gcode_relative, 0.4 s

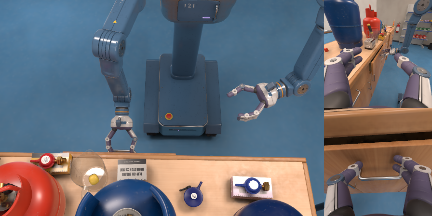R 636 -304 105, 91 0 -42, 0 -100 0, 70, tips 0 -44 146, 12 43 146, -12 42 147. L 550 134 378, 33 -94 -12, -94 -33 -2, 74, tips 0 46 145, 12 -45 147, -12 -45 147. Camera 1041 -126 1376, -43 -1 -90, -2 100 0

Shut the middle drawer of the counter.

T1 G91 G1 X29.8 Y-0.7 Z0.4 A0.0 B0.0 C0.0 S70.4
T2 G91 G1 X0.0 Y0.0 Z0.0 A0.0 B0.0 C0.0 S75.0
